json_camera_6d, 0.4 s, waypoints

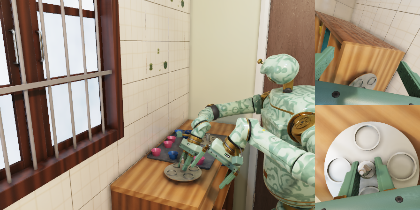R 117 286 1198, -41 91 -2, -47 -20 86, 25. L 177 242 901, -53 77 34, -80 -59 9, 110. Base. Camera 609, -1 -97 -23
{"right": {"position": [0.117, 0.286, 1.198], "rotation": [-0.780, -0.362, -0.511, -0.472, -0.198, 0.859], "gripper": 0.025}, "left": {"position": [0.177, 0.242, 0.901], "rotation": [-0.270, 0.228, -0.936, -0.801, -0.592, 0.087], "gripper": 0.110}, "base": [0.000, 0.000, 0.000]}

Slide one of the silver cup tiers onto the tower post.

{"right": {"position": [0.117, 0.299, 1.202], "rotation": [-0.780, -0.360, -0.512, -0.471, -0.200, 0.859], "gripper": 0.015}, "left": {"position": [0.177, 0.242, 0.901], "rotation": [-0.270, 0.227, -0.936, -0.801, -0.592, 0.087], "gripper": 0.110}, "base": [0.000, 0.000, 0.000]}
